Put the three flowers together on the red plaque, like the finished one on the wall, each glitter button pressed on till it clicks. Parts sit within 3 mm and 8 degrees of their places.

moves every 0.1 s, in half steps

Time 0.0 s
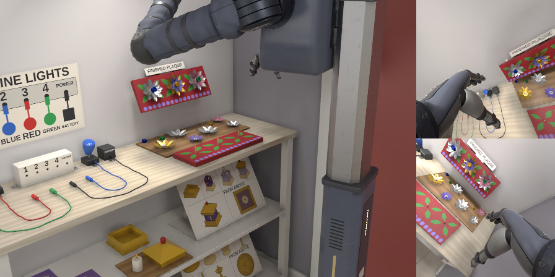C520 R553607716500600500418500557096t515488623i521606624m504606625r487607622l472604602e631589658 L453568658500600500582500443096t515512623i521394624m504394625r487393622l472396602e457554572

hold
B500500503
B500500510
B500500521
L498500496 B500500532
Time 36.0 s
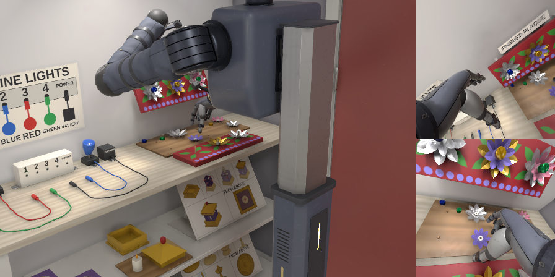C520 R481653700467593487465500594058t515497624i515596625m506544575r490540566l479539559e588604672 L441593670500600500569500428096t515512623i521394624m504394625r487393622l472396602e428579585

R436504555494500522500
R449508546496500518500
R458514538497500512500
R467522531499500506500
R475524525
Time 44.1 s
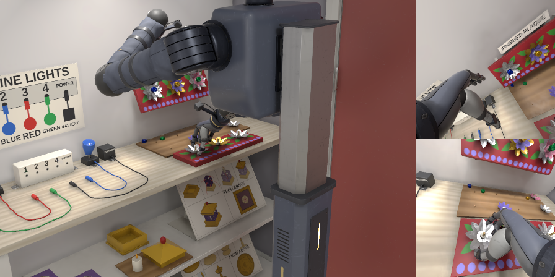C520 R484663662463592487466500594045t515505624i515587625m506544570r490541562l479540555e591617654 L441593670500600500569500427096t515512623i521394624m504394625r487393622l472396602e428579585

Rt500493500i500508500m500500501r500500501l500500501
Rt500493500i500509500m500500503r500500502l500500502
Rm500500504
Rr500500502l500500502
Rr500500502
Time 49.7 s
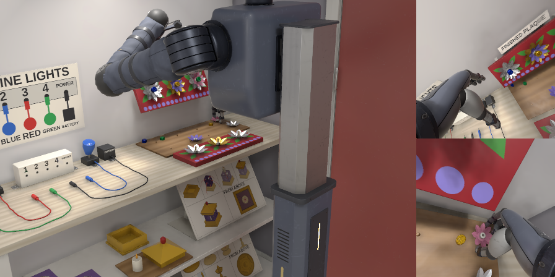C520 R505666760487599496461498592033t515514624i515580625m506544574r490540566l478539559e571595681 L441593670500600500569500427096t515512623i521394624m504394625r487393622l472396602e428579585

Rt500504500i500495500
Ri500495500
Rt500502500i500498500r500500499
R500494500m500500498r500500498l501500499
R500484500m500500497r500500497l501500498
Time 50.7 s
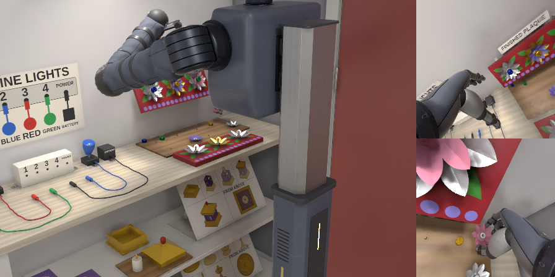C520 R506653756487599497464498593030t515515625i515577626m506544571r491540564l479539557e581590683 L441593670500600500569500427096t515512623i521394624m504394625r487393622l472396602e428579585

R529484417498518499500
R532496405500520500500m500500499r499501499l500501499
R533500400500520500500
R534500401498520499500
R534502401498522499500e549492481
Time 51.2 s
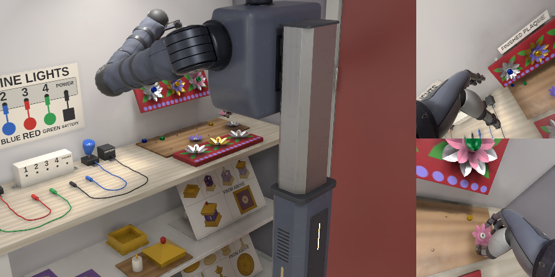C520 R515651732487599500481498598030t515515625i515577626m506544570r490541563l479540556e600590677 L441593670500600500569500427096t515512623i521394624m504394625r487393622l472396602e428579585

R534502401498522499500
R533502400498520499500
R531502407498518499500
R528502419498518499500
R521506438498514499500
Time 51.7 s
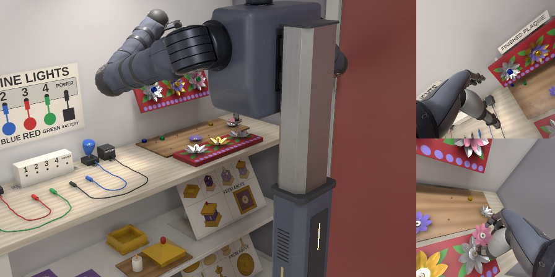C520 R524651707487599502500498600030t515515625i515577626m506544570r490541563l479540556e610589672 L441593670500600500569500427096t515512623i521394624m504394625r487393622l472396602e428579585

R514512457498510499500
R508518475
R503522488
R500518496
hold
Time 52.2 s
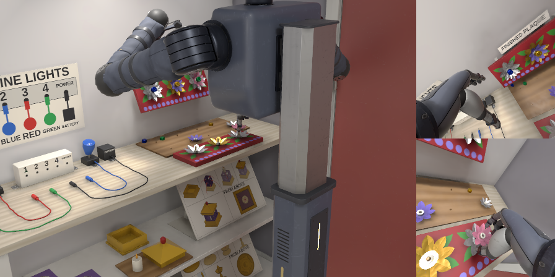C520 R526655700487599502504498600030t515515625i515577626m506544570r490541563l479540556e611592669 L441593670500600500569500427096t515512623i521394624m504394625r487393622l472396602e428579585

R500502500
hold
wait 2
R500502500501500498500
R500504500503500495500
R498506499
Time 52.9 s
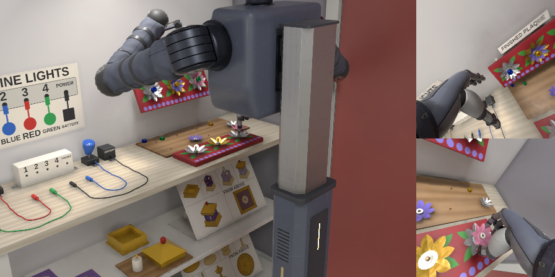C520 R526656701489599503504497600030t515515625i515577626m506544570r490541563l479540556e610593669 L441593670500600500569500427096t515512623i521394624m504394625r487393622l472396602e428579585

R498508499
hold
hold
hold
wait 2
R501502498
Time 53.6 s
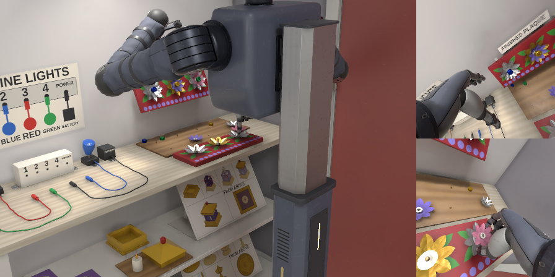C520 R526657700490599503504497600030t515515625i515577626m506544570r490541563l479540556e609593669 L441593670500600500569500427096t515512623i521394624m504394625r487393622l472396602e428579585

R501506498
R500510500
R500512500e498498503
R500510500e498498503
R500508500500498500500
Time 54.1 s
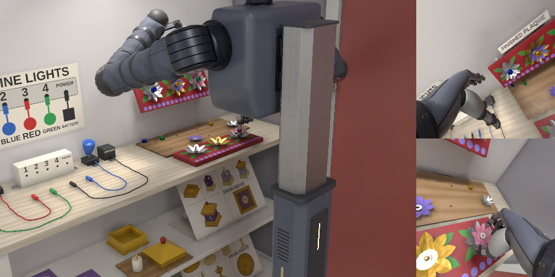C520 R526659700490599503504497600030t515515625i515577626m506544570r490541563l479540556e609594669 L441593670500600500569500427096t515512623i521394624m504394625r487393622l472396602e428579585

hold
hold
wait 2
R500498500t500502500i500498500
R500496500t499500500i500499500
R500494500t500498500i500502500
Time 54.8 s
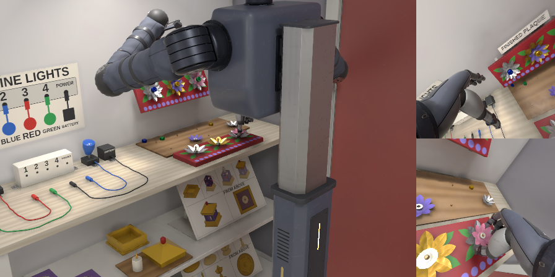C520 R526660700490599503503497600031t515515625i515577626m506544570r490541563l479540556e609594669 L441593670500600500569500427096t515512623i521394624m504394625r487393622l472396602e428579585

R500490500t500497500i500503500
R498480499t500496500i500504500
R496472500t500494500i500507500m500500501r500500501l500500501
R478470501499498497500t500496500i500505500m500500503r500500502l500500502
R457474502499492497500
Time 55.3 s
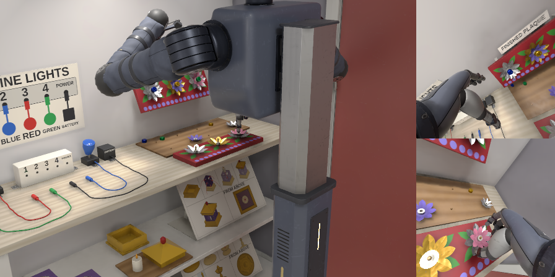C520 R524654700490599503502497600040t515509625i515585626m506544571r490541564l478540557e608593670 L441593670500600500569500427096t515512623i521394624m504394625r487393622l472396602e428579585

R430488499499488495500m500500502r500500502
R410498501500484493500m500500501l500499501
R396502502500482493500m500500501
R391504502500482493500
R393504498501482494500l501500501e402522511
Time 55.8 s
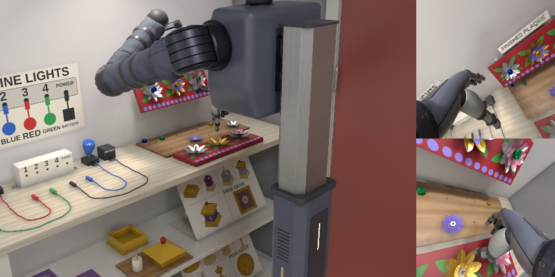C520 R500653701496600501488499599041t515508625i515585626m506544574r490541566l478539559e586603672 L441593670500600500569500428096t515512623i521394624m504394625r487393622l472396602e428579585

R402504499501482494500
R425512501500486496500
R449522499501490498500
R475526499
R491522499
